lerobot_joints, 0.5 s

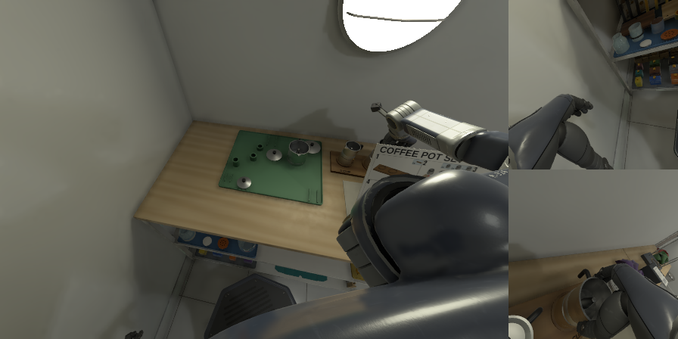R joints 90 90 -112 67 60 -58 81, 342 -726 921, 0 0 -100, 3 -100 0, 62, tips 15 7 124, 24 85 125, 6 84 125, -10 43 56, -22 42 51. L joints -35 -54 21 75 12 9 20, 140 362 602, 0 0 -100, -100 -10 0, 96, tips 15 12 123, 21 -106 124, 4 -106 125, -13 -107 122, -28 -104 102. Torso joints 606. Base. Camera 98 -33 1459, 55 -25 -80, -41 -91 0
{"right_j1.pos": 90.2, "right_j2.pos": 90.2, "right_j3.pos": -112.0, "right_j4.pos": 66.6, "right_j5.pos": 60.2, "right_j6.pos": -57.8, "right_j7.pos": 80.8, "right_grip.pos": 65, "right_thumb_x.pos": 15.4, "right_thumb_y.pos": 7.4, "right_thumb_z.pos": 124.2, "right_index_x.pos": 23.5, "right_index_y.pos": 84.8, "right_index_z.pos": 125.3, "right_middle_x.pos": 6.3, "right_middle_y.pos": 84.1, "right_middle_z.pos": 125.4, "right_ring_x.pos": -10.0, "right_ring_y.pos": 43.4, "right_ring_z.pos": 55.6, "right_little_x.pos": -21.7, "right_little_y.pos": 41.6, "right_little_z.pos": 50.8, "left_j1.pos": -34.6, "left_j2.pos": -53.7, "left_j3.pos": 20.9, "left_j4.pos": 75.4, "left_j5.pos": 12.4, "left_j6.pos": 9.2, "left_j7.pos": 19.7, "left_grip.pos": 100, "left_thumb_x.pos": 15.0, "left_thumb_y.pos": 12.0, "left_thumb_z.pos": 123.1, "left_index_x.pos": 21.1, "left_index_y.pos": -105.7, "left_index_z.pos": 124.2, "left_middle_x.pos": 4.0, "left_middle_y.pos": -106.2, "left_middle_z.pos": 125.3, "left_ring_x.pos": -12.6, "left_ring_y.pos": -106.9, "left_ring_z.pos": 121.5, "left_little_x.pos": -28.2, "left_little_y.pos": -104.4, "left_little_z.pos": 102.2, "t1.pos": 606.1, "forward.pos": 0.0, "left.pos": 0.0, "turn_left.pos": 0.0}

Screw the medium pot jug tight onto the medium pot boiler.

{"right_j1.pos": 91.8, "right_j2.pos": 89.2, "right_j3.pos": -112.0, "right_j4.pos": 67.1, "right_j5.pos": 59.7, "right_j6.pos": -53.8, "right_j7.pos": 75.6, "right_grip.pos": 49, "right_thumb_x.pos": 19.2, "right_thumb_y.pos": 52.7, "right_thumb_z.pos": 113.1, "right_index_x.pos": 21.3, "right_index_y.pos": 59.0, "right_index_z.pos": 121.3, "right_middle_x.pos": 6.5, "right_middle_y.pos": 60.6, "right_middle_z.pos": 119.3, "right_ring_x.pos": -10.2, "right_ring_y.pos": 43.7, "right_ring_z.pos": 55.4, "right_little_x.pos": -21.3, "right_little_y.pos": 41.6, "right_little_z.pos": 50.8, "left_j1.pos": -34.6, "left_j2.pos": -53.7, "left_j3.pos": 20.9, "left_j4.pos": 75.4, "left_j5.pos": 12.4, "left_j6.pos": 9.2, "left_j7.pos": 19.6, "left_grip.pos": 100, "left_thumb_x.pos": 15.0, "left_thumb_y.pos": 12.0, "left_thumb_z.pos": 123.1, "left_index_x.pos": 21.1, "left_index_y.pos": -105.7, "left_index_z.pos": 124.2, "left_middle_x.pos": 4.0, "left_middle_y.pos": -106.2, "left_middle_z.pos": 125.3, "left_ring_x.pos": -12.6, "left_ring_y.pos": -106.9, "left_ring_z.pos": 121.5, "left_little_x.pos": -28.2, "left_little_y.pos": -104.4, "left_little_z.pos": 102.2, "t1.pos": 606.0, "forward.pos": 0.0, "left.pos": 0.0, "turn_left.pos": 0.0}
